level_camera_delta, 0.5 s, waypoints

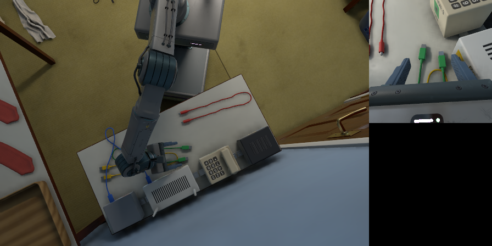R -38 1032 -6, 72 67 15, 21 -1 -98, 78. Camera 1938, 0 99 12, 100 0 0

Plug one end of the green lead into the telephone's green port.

R507536501501500500500
